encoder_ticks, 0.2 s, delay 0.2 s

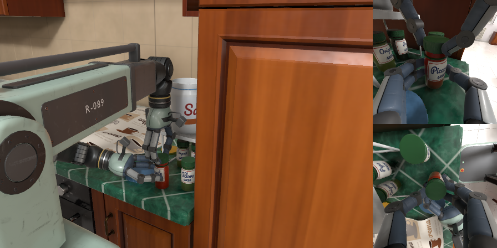R joints -13 90 95 0 -90 -166, 552 -55 99, 0 0 -100, -100 2 0, 31, tips 0 -24 145, 12 27 146, -12 23 146. L joints 0 58 58 93 -65 -31, 548 -52 43, 39 -90 -18, -92 -39 0, 35, tips 0 26 145, 12 -25 146, -12 -25 147. Torso joints 715. Camera -50 -489 461, 81 48 -34, 51 -86 1
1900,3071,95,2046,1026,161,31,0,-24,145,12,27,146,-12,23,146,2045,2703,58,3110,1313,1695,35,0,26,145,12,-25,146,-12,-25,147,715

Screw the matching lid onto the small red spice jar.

1900,3064,95,2046,1032,181,16,0,-2,136,12,7,140,-12,8,141,2045,2701,60,3108,1314,1695,20,0,4,136,12,-6,140,-12,-6,141,714
